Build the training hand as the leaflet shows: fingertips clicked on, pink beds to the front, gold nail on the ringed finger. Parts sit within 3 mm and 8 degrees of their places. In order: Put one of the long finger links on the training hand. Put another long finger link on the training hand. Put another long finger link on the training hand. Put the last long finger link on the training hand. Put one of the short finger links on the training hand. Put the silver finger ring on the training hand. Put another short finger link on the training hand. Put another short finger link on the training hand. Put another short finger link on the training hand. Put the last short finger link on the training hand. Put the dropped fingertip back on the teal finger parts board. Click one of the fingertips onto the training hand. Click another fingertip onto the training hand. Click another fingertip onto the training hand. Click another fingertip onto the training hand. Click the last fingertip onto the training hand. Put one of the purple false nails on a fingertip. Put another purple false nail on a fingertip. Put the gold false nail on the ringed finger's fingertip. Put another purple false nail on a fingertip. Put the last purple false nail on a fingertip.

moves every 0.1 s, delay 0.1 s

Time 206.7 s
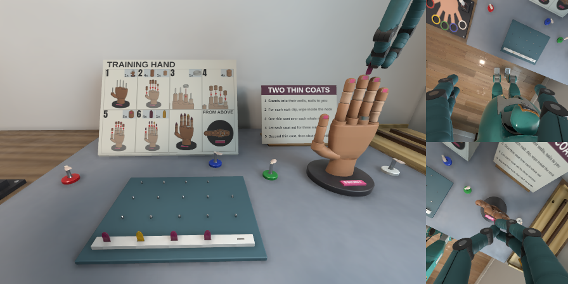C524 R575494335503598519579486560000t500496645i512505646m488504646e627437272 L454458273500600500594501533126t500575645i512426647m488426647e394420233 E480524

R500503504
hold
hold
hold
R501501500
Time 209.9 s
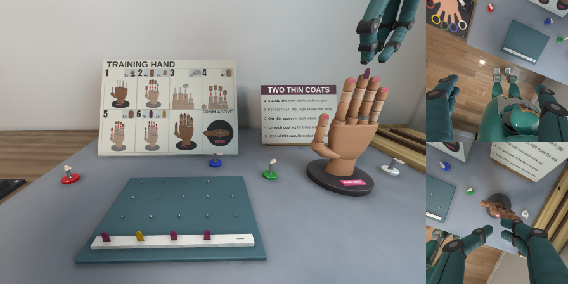C524 R569491334506599510591491541013t500484645i512514647m488514646e622436277 L454458273499600500594501533126t500575645i512426647m488426647e394420233 E480524

R460519480498545501500
R459528479498547502500t500499501i500501500m500501501
R459532479499549503500
R459531479499549503500t500499500m500501500e476503522
R460531479499549502500e473503522
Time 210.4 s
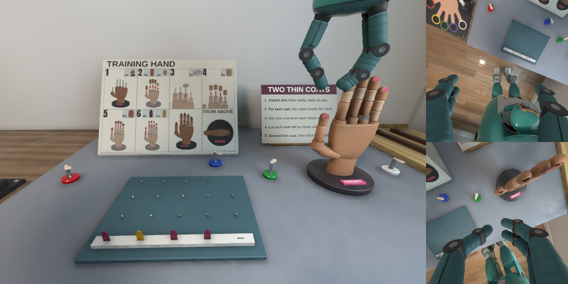C524 R548503322508600502591494459015t500483646i512515647m488515647e612436289 L454458273499600500594501533126t500575645i512426647m488426647e394420233 E480524

R459531478500549502500e471506522
R460532478501549502500e471508521
R459532478501549503500e469509520
R459532479501549503500
R460530479501548502500
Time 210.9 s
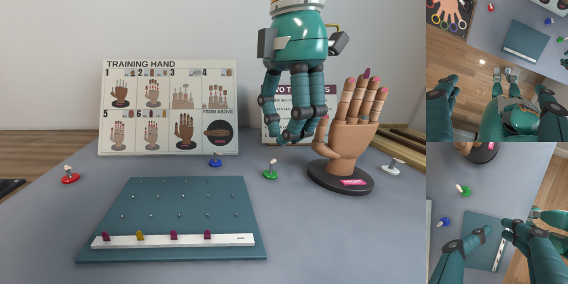C524 R525521311504600497524497403015t500483645i512515647m488515646e596439301 L454458273499600500594501533126t500575645i512426647m488426647e394420233 E480524

R460532477501549501500
R460532478502549501500
R462531480502545501500e457516512
R466530482501540501500
R475526487501530501500
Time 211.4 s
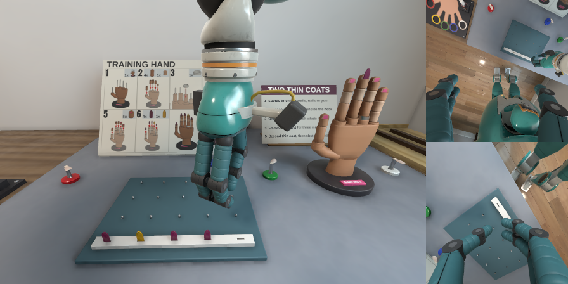C524 R504538299501600499442500418015t500483645i512515647m488515646e574448310 L454458273499600500594501533126t500575645i512426647m488426647e394420233 E480524

R485522492501519501500
R493513497501509501500
R498507499500503500500
hold
R501501500500500500500
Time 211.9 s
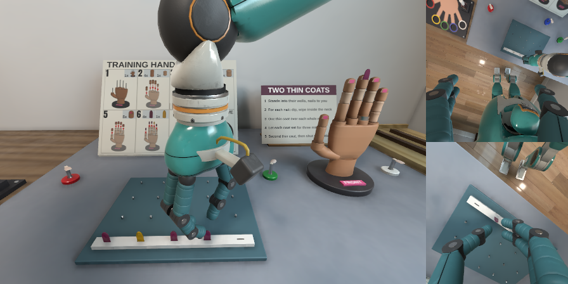C524 R498546296500600500424500435015t500483645i512515647m488515646e564455311 L454458273499600500594501533126t500575645i512426647m488426647e394420233 E480524

hold
hold
hold
R500503500
R501507500500501500500
R501509500
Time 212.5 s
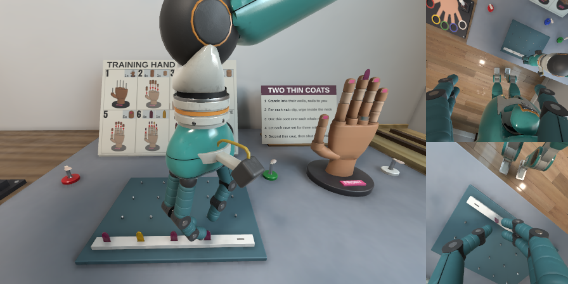C524 R498547296500600500424500435015t500483645i512515647m488515646e564455311 L454458273500600500594501533126t500575645i512426647m488426647e394420233 E480524

R501508501t500504500i500495500m500496500
R500506500t500505500i500494500
R500504500m500496500
Rt500505500i500494499m500495500
Rt500505500i500494499
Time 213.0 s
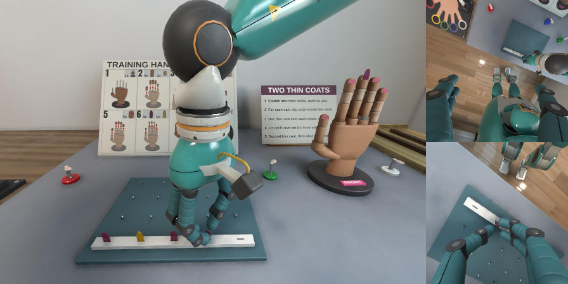C524 R499551296500600500424500435007t500487645i512510647m488512646e564458312 L454458273500600500594501533126t500575645i512426647m488426647e394421233 E480524

Rt500505500i500495500m500495500
Rt500505500m500495500
Rt500502499i500499499m500498499
Rt500504498i500496498m500497499
Rt500507496i500494496m500496497
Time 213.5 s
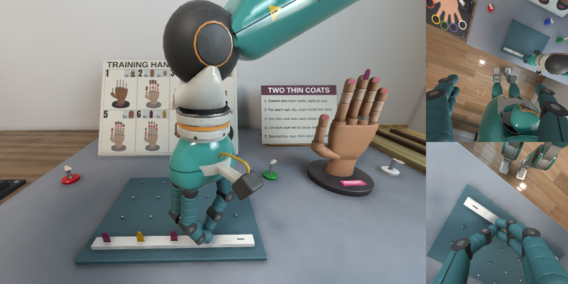C524 R499551296500600500424500435000t500493645i512505647m488505646e564458312 L454458273500600500594501533126t500575645i512426647m488426647e394421233 E480524

Ri500494497m500496498
Rm500496498
R500498500i500494498
R502494501t500505498
R509484505
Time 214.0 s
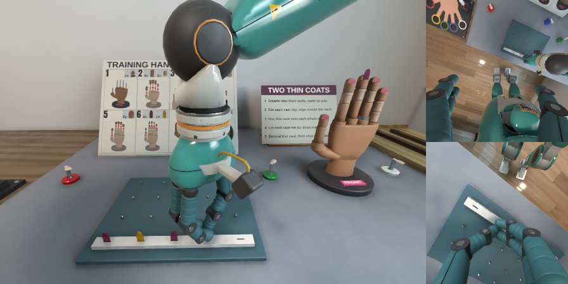C524 R499550296500600500424500435000t500495644i512504646m488504645e564458312 L454459273500600500594501533126t500575645i512426647m488426647e394420233 E480524

R518474511e523478497
R530464518501500500500
R540458523
R545454527
R547454528
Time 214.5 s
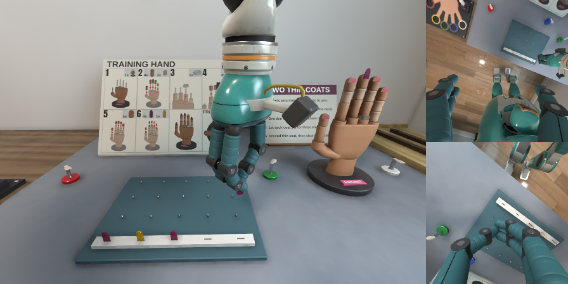C524 R513532305500600501423501436000t500495644i512504646m488504645e580446308 L454458273500600500594500533126t500575645i512426647m488426647e394420233 E480524

R547455528501500499500
R548454529e545479470
R548454529
R547455528501501500500
R548456528
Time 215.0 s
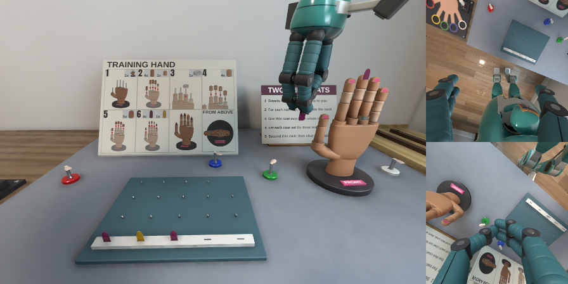C524 R537510319500600502423501436000t500495644i512504646m488504645e606435293 L454458273500600500594500533126t500575645i512426647m488426647e394420233 E480524

R547458528
R545467527501500499500
R540480525
R531496519
R521506513
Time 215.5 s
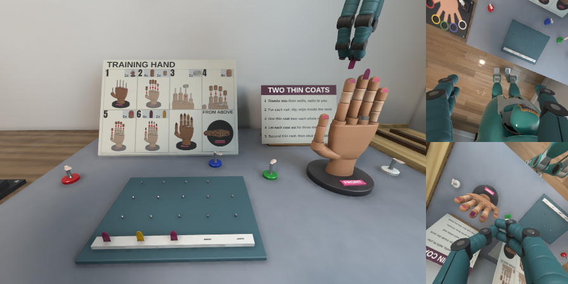C524 R563490335499600504423502436000t500495644i512504646m488504645e618434282 L454458273500600500594500533126t500575645i512426647m488426647e394420233 E480524

R510509507
R503506503
hold
hold
hold
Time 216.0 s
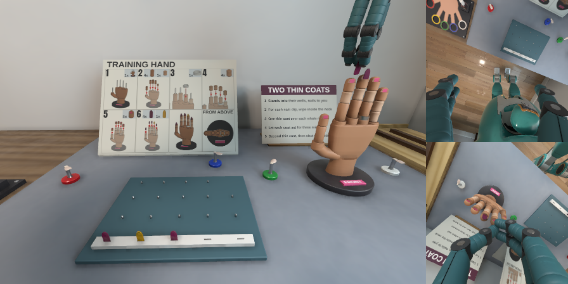C524 R567493337500600504423503436000t500495644i512504646m488504645e619435281 L454458273500600500594501533126t500575645i512426647m488426647e394420233 E480524

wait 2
R500502499501500501500
R501505499501499501500
R501506500
R500506501
R500504503
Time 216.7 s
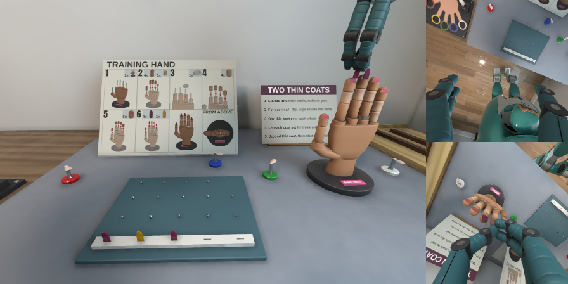C524 R567495337499600505423502436000t500495644i512504646m488504645e620435280 L454458273500600500594501533126t500575645i512426647m488426647e394420233 E480524

R500503504
R500501503
hold
hold
hold
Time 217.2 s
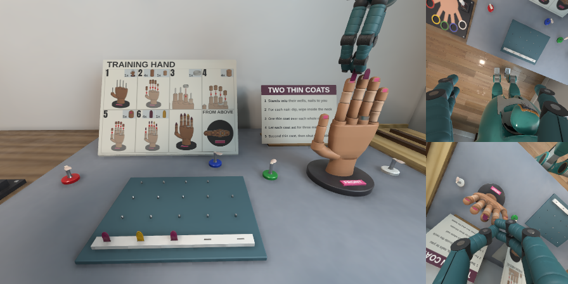C524 R567496338499600505423502436000t500495644i512504646m488504645e619436281 L454458273500600500594501533126t500575645i512426647m488426647e394420233 E480524

R500501500
R500502500
R500503501498500500500
R500504501496500500500
R500504502496500500500
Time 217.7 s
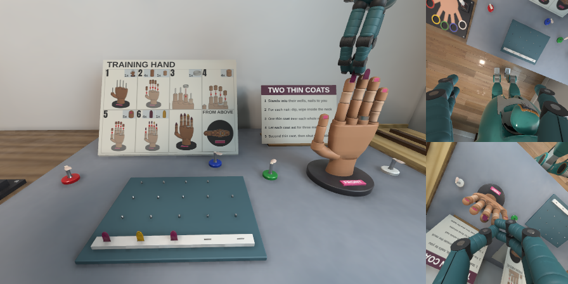C524 R567497339499600503423501436000t500495644i512504646m488504645e619436282 L454458273500600500594501533126t500575645i512426647m488426647e394420233 E480524

R500503502496500500500e494498505
Ri500494497e496497503
hold
hold
hold
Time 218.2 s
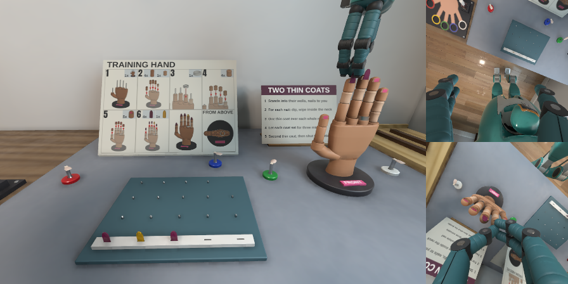C524 R567498339499600498423498436000t500495644i512504646m488504645e617436283 L454458273500600500594501533126t500575645i512426647m488426647e394420233 E480524

Rt500504498i500496498m500498499
Rt500501500i500498500m500499500
Rt500499500i500501500m500501500
Rt500498500i500502500m500502500
Rt500497500i500503500m500504500
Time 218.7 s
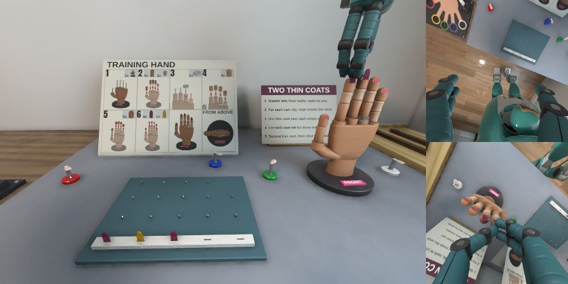C524 R567498339499600498423498436000t500494645i512505646m488505645e617436284 L454458273500600500594501533126t500575645i512426647m488426647e394420233 E480524

Rt500496500i500504500m500505500
Rt500492500i500509500m500507501
Ri500507500m500506501
Rt500495501
Rm500503501
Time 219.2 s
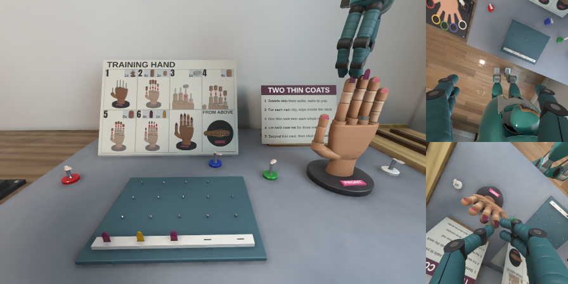C524 R567498339499600498423498436010t500486645i512513646m488512646e617436283 L454458273500600500594501533126t500575645i512426647m488426647e394420233 E480524

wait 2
R500498500
R499495499500499500500
R497492498500497500500
R489489494500489500500
R478490489500479500500
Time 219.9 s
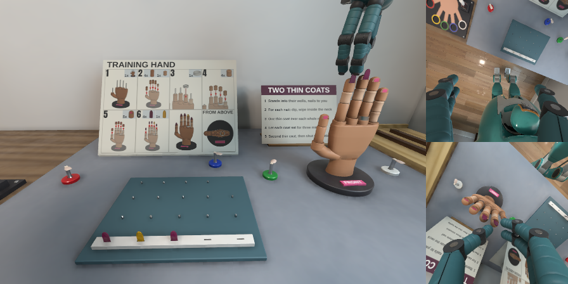C524 R567496338499600498425498434013t500484646i512514646m488514647e617435283 L454458273500600500594501533126t500575645i512426647m488426647e394420233 E480524

R466501484500467499500
R457513479500458499500
R453523476500453500500e482501517
R451527476500452500500t500499500i500502500m500501500e477503520
R451528476501452500500e473505522
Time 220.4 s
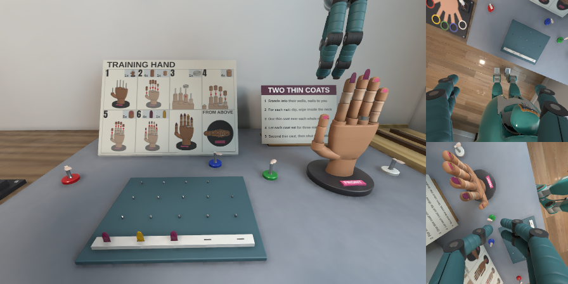C524 R548499329501600498479499402013t500484646i512514646m488514647e610435290 L454459273499600500594501533126t500575645i512426647m488426647e394421233 E480524

R450529475500451501500m500501500e470508523
R450530475500451501500m500501500e464511524
R450529476500451501500e459514524
R451529476500451501500e456515522
R451529475500451501500e454516519
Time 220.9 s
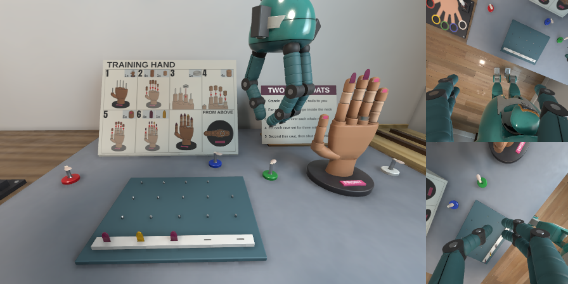C524 R521515316501600500565499424015t500484646i512516646m488515647e592440303 L454458273499600500594501533126t500575645i512426647m488426647e394420233 E480524

R451529475500451501500e451518516
R451528476501451501500e449519513
R450530475500451501500e447522510
R451528476500452501500e448522505
R454527478500455501500e451521500
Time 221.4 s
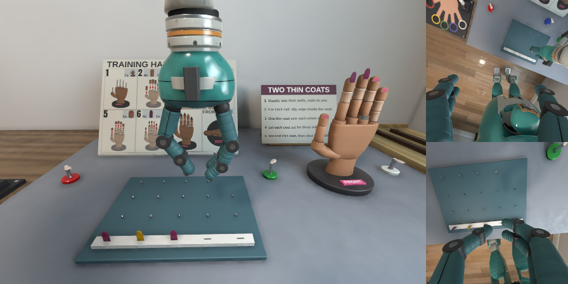C524 R494531303501600500600499506015t500483646i512516646m488516647e564450311 L454458273499600499594501533126t500575645i512426647m488426647e394421233 E480524

R461528480500461500500e457521497
R473525486500471500500
R484520493500483501500
R492513497500492501500
R498506499
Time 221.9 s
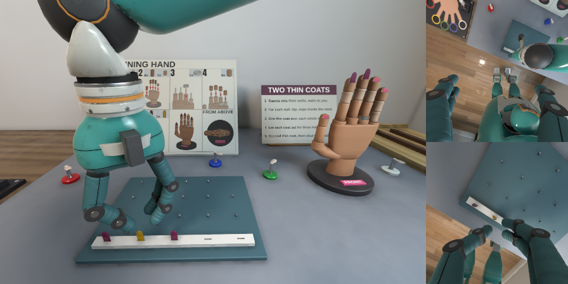C524 R476544294501600500577500564015t500483646i512516646m488516647e544460310 L454458273500600500594501533126t500575645i512426647m488426647e394420233 E480524

R500501500
hold
hold
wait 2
R501504500
R501508500
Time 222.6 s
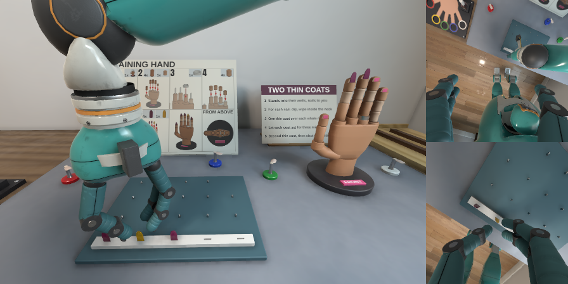C524 R475546293500600500576500565015t500483646i512516646m488516647e543461310 L454458273500600500594501533126t500575645i512426647m488426647e394420233 E480524

R500509500
R500508500t500504500i500497500m500496500
R500507500t500505500i500496500m500495500
R500504500t500505500i500496500m500495500
R500502500t500505500i500496500m500495500
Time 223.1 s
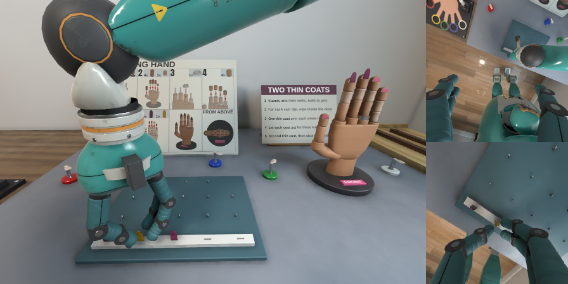C524 R475550293500600500576500565009t500487646i512513646m488512647e543464310 L454458273500600500594501533126t500575645i512426647m488426647e394420233 E480524

Rt500505500i500496500m500495500
Rt500505500i500496500m500494500
Rt500504500i500496500
Ri500496500
Rt500501500i500498500
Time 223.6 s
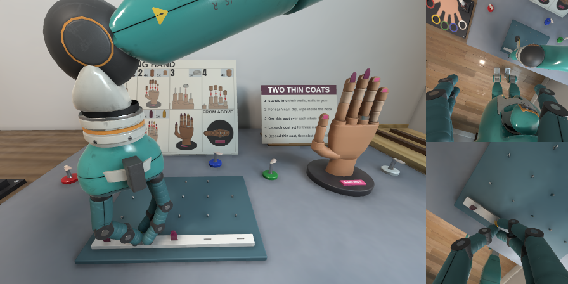C524 R475551293500600500576500565000t500494646i512508646m488505647e543464310 L454458273500600500594501533126t500575645i512426647m488426647e394420233 E480524

Rt500504498i500498499m500496498
Rt500507496i500496498m500494497
Rt500509496i500494498m500492497
R500498500
R502495501
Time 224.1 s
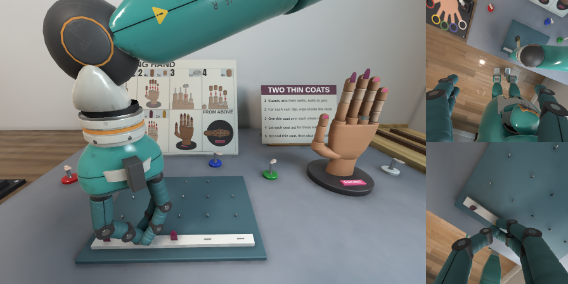C524 R475551293500600500576500565000t500496645i512506646m488503646e543464310 L454458273500600500594501533126t500575645i512426647m488426647e394420233 E480524

R508487503501500500500i500495498
R517479507t500508496
R532472513502501500500
R545468517502501500500
R553464520503501500500e558469499
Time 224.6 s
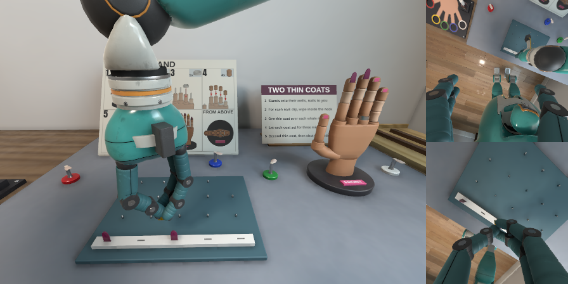C524 R486540298500600503576498564000t500496645i512506646m488503646e552457311 L454458273500600500594500533126t500575645i512426647m488426647e394420233 E480524

R556464522503501500500e562469493
R558464522503501500500e564472486
R558465522503500499500e563475480
R558464523503500499500
R557465522503501500500
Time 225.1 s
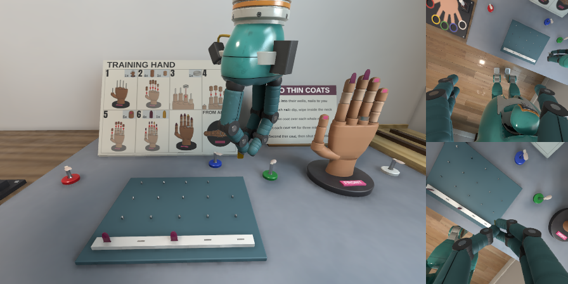C524 R516521309499600509577495564000t500496645i512506646m488503646e586442306 L454458273500600500594500533126t500575645i512426647m488426647e394421233 E480524

R558465522503501500500
R557464522503501499500
R557464523503501499500
R557464523503501499500
R558465523503501499500
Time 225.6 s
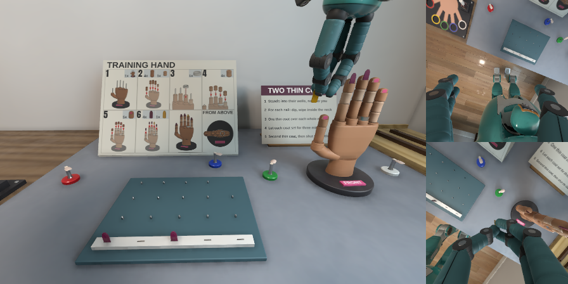C524 R547501322499599514578492562000t500496645i512506646m488503646e614436286 L454459273500600500594500533126t500575645i512426647m488426647e394421233 E480524

R557467522504501500500
R554475521504501500500
R548486519
R537501515502500499500
R524512510
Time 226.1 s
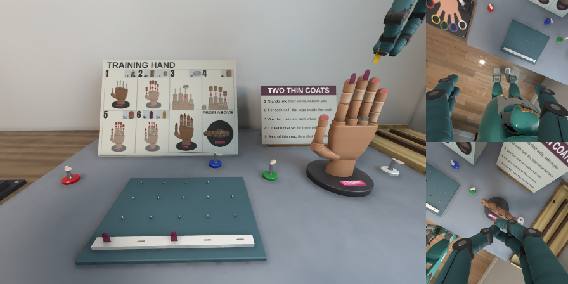C524 R576489333499598519579489560000t500496645i512506646m488503646e628436269 L454459273500600500594500533126t500575645i512426647m488426647e394421233 E480524

R511514505
R503509502
hold
hold
hold
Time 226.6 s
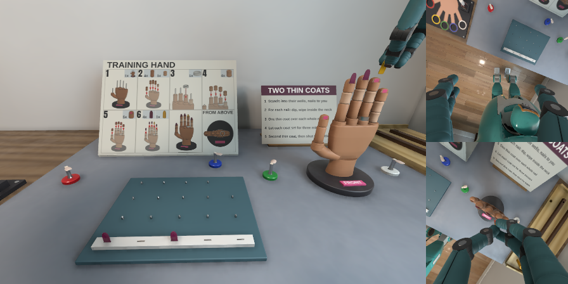C524 R580493335500598521579488560000t500496645i512506646m488503646e630437266 L454459273500600500594501533126t500575645i512426647m488426647e394421233 E480524

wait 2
R500503500501500497500
R500505500502500495500
R500506501
R501506502
R501505503
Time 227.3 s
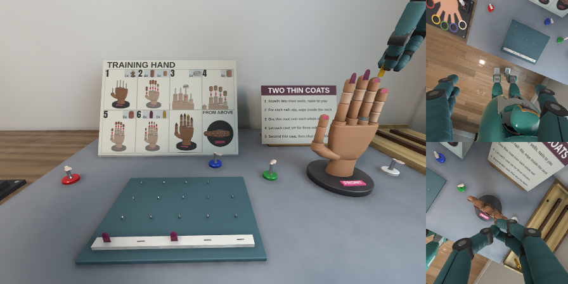C524 R580495335504597522578483560000t500496645i512506646m488503646e629437267 L454459273500600500594501533126t500575645i512426647m488426647e394421233 E480524

R500503504
hold
hold
hold
R500501500
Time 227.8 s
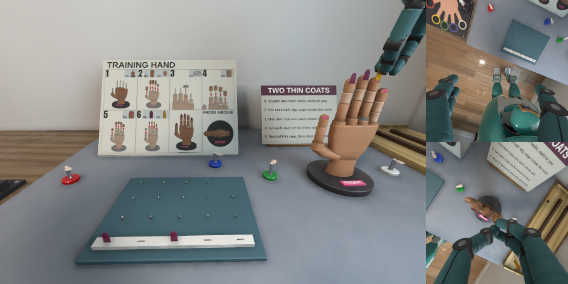C524 R581496336504597522578483560000t500496645i512506646m488503646e629437268 L454459273500600500594501533126t500575645i512426647m488426647e394421233 E480524

hold
R500502501498500500500
R499503501496500500500
R500504502496500500500
R500504502496500500500
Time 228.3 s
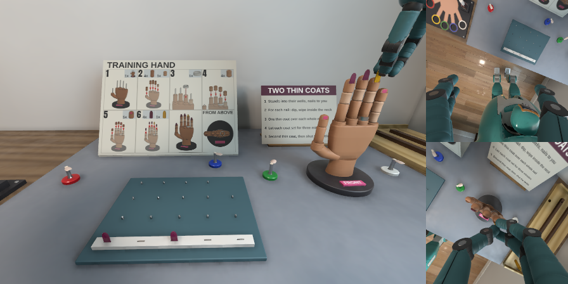C524 R580497336504598520578485560000t500496645i512506646m488503646e628438269 L454459273500600500594501533126t500575645i512426647m488426647e394421233 E480524

hold
hold
hold
Rt500504499i500497499m500497499
Rt500501500i500499500m500499500
